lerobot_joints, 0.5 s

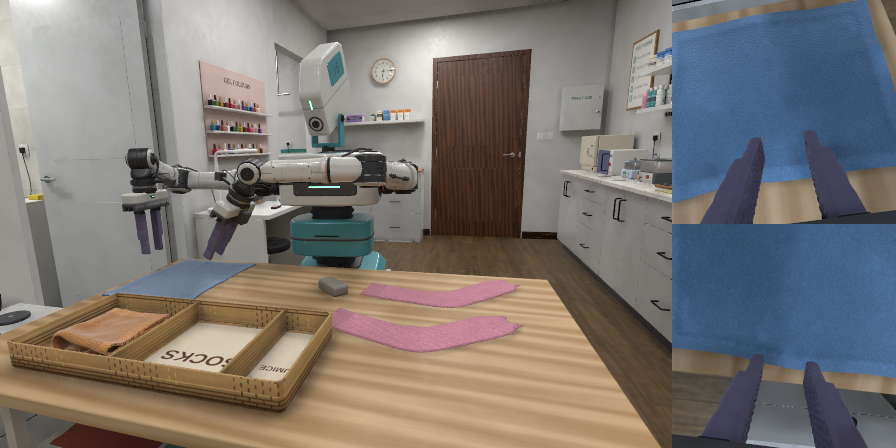R joints 128 90 -111 107 -85 106 -65, 348 -480 867, -1 0 -100, 99 -13 -1, 39. L joints 99 -11 -91 75 -74 59 -14, 372 -267 866, -7 -52 -85, -99 14 0, 39. Torso joints 213. Base. Camera 1335 280 1137, -96 -20 -19, -20 98 -3
{"right_j1.pos": 127.8, "right_j2.pos": 90.0, "right_j3.pos": -111.4, "right_j4.pos": 107.3, "right_j5.pos": -84.8, "right_j6.pos": 106.0, "right_j7.pos": -64.7, "right_grip.pos": 31, "left_j1.pos": 98.7, "left_j2.pos": -10.5, "left_j3.pos": -90.6, "left_j4.pos": 75.0, "left_j5.pos": -73.7, "left_j6.pos": 59.1, "left_j7.pos": -14.5, "left_grip.pos": 31, "t1.pos": 213.0, "forward.pos": 0.0, "left.pos": 0.0, "turn_left.pos": 0.0}

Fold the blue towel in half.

{"right_j1.pos": 121.3, "right_j2.pos": 91.9, "right_j3.pos": -114.6, "right_j4.pos": 110.1, "right_j5.pos": -88.9, "right_j6.pos": 96.6, "right_j7.pos": -64.3, "right_grip.pos": 31, "left_j1.pos": 94.0, "left_j2.pos": -10.6, "left_j3.pos": -95.1, "left_j4.pos": 75.5, "left_j5.pos": -77.5, "left_j6.pos": 54.4, "left_j7.pos": -14.0, "left_grip.pos": 31, "t1.pos": 213.0, "forward.pos": 0.0, "left.pos": 0.0, "turn_left.pos": 0.0}
